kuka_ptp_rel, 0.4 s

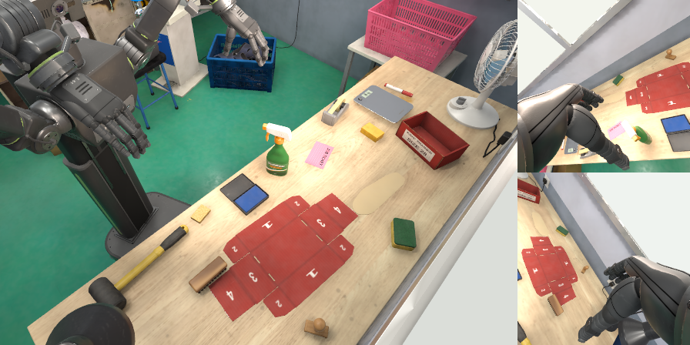R joints -15 145 43 72 126 -81 22, 498 -274 542, 0 0 -100, 100 0 0, 81, tips 13 -10 103, 18 89 104, 3 89 105, -11 90 102, -24 88 86. L joints 144 26 -111 77 108 -81 46, 544 119 478, 0 0 -100, -100 0 0, 81, tips 13 10 103, 18 -89 104, 3 -90 105, -11 -90 102, -24 -88 86. Torso joints 767. Base. Camera 860 -523 919, -24 57 -79, 92 39 0

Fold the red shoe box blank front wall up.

R: PTP_REL {A1 -0.61, A2 0.61, A3 0.11, A4 -0.58, A5 0.13, A6 0.12, A7 -0.01}
L: PTP_REL {A1 -0.40, A2 0.21, A3 -0.10, A4 -0.42, A5 -0.08, A6 0.17, A7 -0.53}
SET_base({forward 26.8, left 29.2, turn_left -3.08})
